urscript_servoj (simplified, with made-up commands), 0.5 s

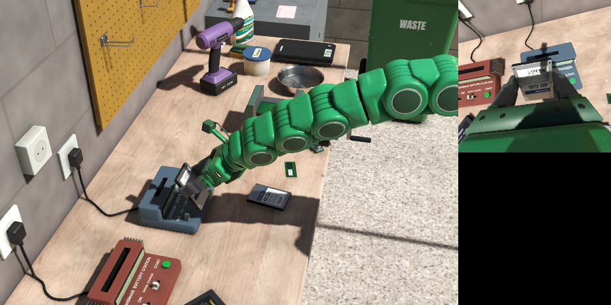R joints -36 17 1 16 -22 7 -152, 830 498 134, 68 32 -66, 42 -91 -2, 69. Camera 102 1218 984, 52 -61 -60, -77 -64 -1
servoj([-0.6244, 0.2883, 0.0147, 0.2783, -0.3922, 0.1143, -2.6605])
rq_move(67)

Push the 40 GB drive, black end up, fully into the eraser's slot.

servoj([-0.3190, 0.2914, -0.2254, 0.2821, -0.4432, 0.0314, -2.3254])
rq_move(94)
